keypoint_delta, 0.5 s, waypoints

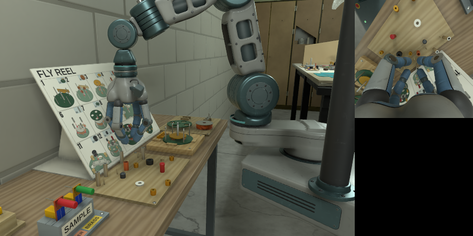R -132 222 681, 0 100 0, -95 0 30, 26, tips 0 -21 158, 24 0 157, 0 24 158, -26 0 158. Base. Camera 317, 0 25 97, 100 1 0

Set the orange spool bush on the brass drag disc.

R490529485494499502507499496t500502500i496500500m500496500r506500500 B500500500
